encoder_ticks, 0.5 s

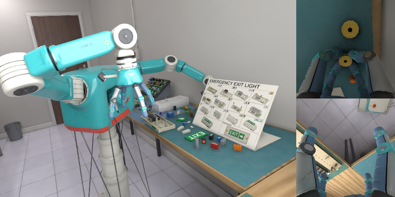R joints 96 95 -69 111 114 -101 -11, 383 -394 311, 0 1 -100, 64 77 1, 126, tips 0 -73 123, 72 0 123, 0 72 123, -72 0 123. L joints 87 57 -117 57 -57 59 84, 562 460 13, -1 0 -100, 19 98 0, 21, tips 0 17 123, 17 0 123, 0 -18 122, -17 0 123. Torso joints 376. Base. Camera 640 -928 486, -35 91 -25, 94 33 -11
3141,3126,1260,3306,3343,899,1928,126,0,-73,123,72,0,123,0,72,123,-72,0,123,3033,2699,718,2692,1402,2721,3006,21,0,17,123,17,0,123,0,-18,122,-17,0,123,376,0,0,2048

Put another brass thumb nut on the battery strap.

3141,3127,1260,3306,3344,900,1928,126,0,-73,123,72,0,123,0,72,123,-72,0,123,3087,2738,696,2797,1378,2712,3086,6,0,6,118,1,0,116,0,-6,117,-1,0,116,376,0,0,2048
